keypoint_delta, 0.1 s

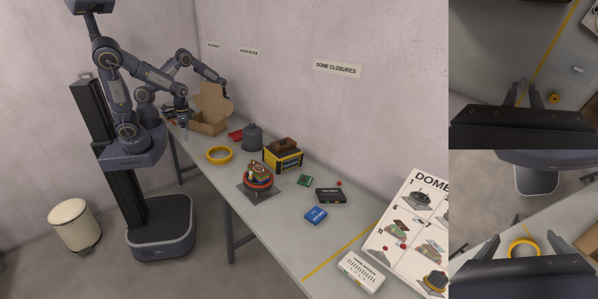R -228 522 987, 0 100 0, -10 0 99, 100. L -53 656 1543, 0 100 0, -79 0 62, 23. Base. Camera 1548, -4 54 84, 100 7 0

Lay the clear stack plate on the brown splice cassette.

R500500500 L500512500501500501501500501 B500500500
